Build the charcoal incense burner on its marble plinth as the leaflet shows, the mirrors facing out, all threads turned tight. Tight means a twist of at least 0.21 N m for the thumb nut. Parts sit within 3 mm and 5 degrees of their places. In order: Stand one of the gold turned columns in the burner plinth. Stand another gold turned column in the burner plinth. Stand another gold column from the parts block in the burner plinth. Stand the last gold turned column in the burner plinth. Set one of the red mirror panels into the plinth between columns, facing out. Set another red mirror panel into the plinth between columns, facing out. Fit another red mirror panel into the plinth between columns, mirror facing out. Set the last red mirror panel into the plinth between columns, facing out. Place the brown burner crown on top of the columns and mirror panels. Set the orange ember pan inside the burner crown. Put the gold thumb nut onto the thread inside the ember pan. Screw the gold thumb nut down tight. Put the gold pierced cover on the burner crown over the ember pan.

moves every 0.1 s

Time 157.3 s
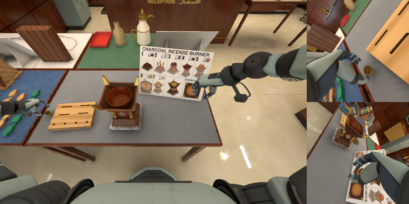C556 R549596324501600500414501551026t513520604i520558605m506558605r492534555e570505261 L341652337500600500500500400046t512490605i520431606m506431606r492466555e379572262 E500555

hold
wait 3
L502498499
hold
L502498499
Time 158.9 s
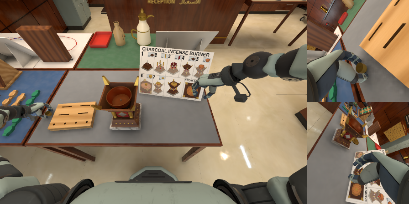C556 R549596324501600500414501551026t513520604i520558605m506558605r492534555e570505261 L341660336500600500500500400033t513482604i520436605m506437605r492466555e380576264 E500555

Li500501500
Lt499502501i500501500m500500501r500500501
Lt500497500i500505500m500505500
L501499499t500495500
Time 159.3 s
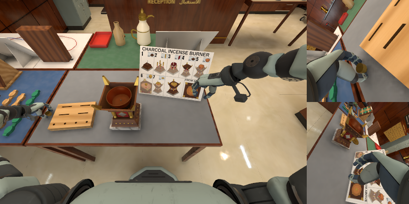C556 R549596324501600500414501551026t513520604i520558605m506558605r492534555e570505261 L341660336500600500500500400031t513482605i520439605m506439605r492466556e380576265 E500555

Lt500495500i500505500m500505500
Lt500496500i500506500m500505500
Lt500501500i500505500m500505500
Li500501500m500505500
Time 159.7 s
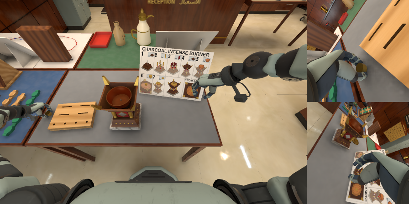C556 R549596324501600500414501551026t513520604i520558605m506558605r492534555e570505261 L341660336500600500500500400024t513480605i520444606m506444606r492466556e380576265 E500555

Lt500494499i499502499m500502499r500500499
Lt501484496i499505498m500504498r500500498
Lt502476493i499510497m499507496r500500497
Lm499509496
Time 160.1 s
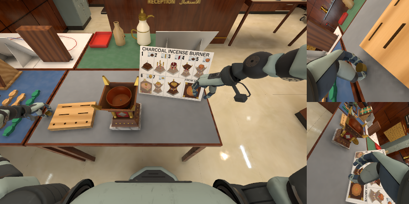C556 R549596324501600500414501551026t513520604i520558605m506558605r492534555e570505261 L341660336500600500500500400021t513478604i520444605m505444605r492466554e380576265 E500555

Li499512497m499510496r500500498
Lr500500498
Lr500500498
Lt502479493r500500498
